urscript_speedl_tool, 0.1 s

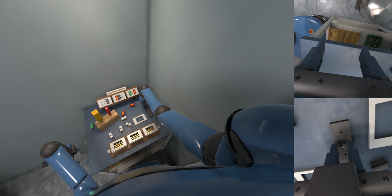R -20 809 574, 0 100 0, 88 0 48, 23. L -472 757 108, 0 100 0, -44 0 90, 72. Base. Camera 851, 0 78 63, 100 0 0

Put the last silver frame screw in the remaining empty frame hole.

speedl(in_tool([0.000, 0.000, 0.000, 0.00, 0.00, 0.00]), a=5) # right
rq_move(193) # right
speedl(in_tool([0.000, 0.000, 0.000, 0.00, 0.00, 0.00]), a=5) # left
rq_move(59) # left
set_base([0.000, 0.000, 0.00])
